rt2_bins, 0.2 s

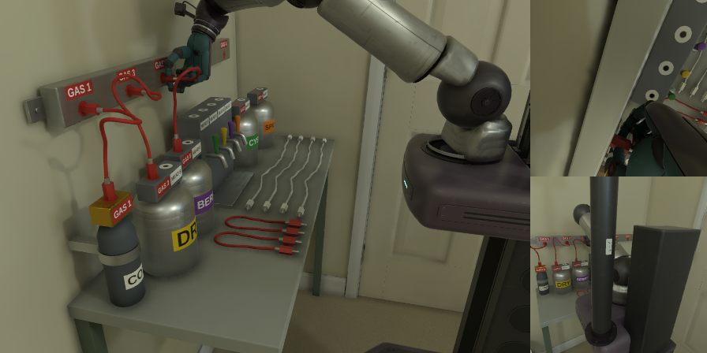R 683 -49 336, 34 88 -32, 0 -34 -94, 1, tips 17 36 105, 18 60 108, 6 45 62, -10 43 56, -22 42 51. Base. Camera 239 761 508, 23 -88 -41, -97 -25 0

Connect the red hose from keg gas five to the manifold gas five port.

0 128 128 128 128 128 128 255 125 119 136 125 138 138 128 128 128 128 128 128 128 128 128 128 128 128
